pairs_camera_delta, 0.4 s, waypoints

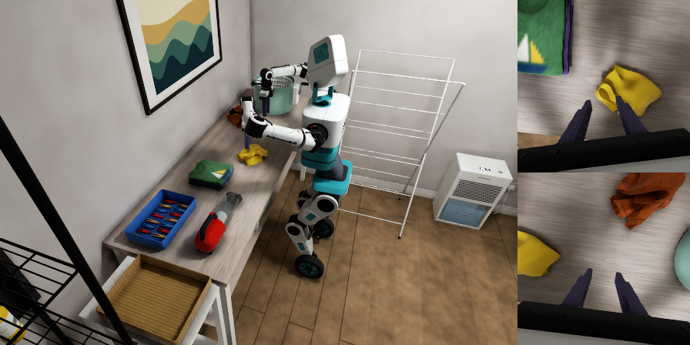R 49 -392 2021, 1 78 62, 35 -59 73, 50. L -63 -164 1768, 0 78 62, 7 -62 78, 53. Base. Camera 1111, 0 -78 -62

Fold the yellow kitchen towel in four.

R: position x=+0 y=+0 z=+0 rotation rx=-0.1 ry=-0.1 rz=+0.1 grip=+1 | L: position x=+26 y=-5 z=+20 rotation rx=+0.0 ry=+21.9 rz=+17.1 grip=-10 | base forward=+0 left=+0 turn_left=+0.0
